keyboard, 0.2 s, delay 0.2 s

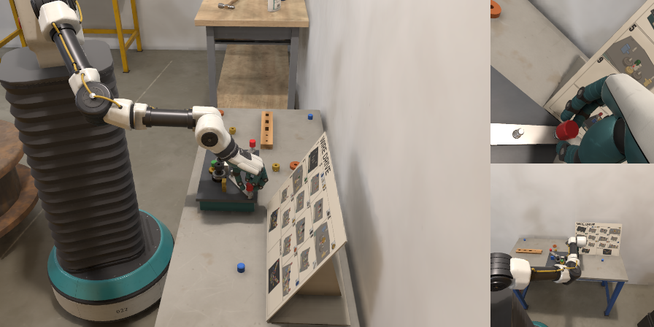R 9 801 1046, 0 100 1, 100 0 9, 21, tips 14 28 124, 24 65 126, 7 64 125, -10 43 56, -22 42 51. Base. Camera 1696, 0 57 82, 100 0 0

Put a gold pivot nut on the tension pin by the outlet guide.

> z13 thumb 1 1 0 index -1 -1 0 ring 0 0 1 little 1 -1 2
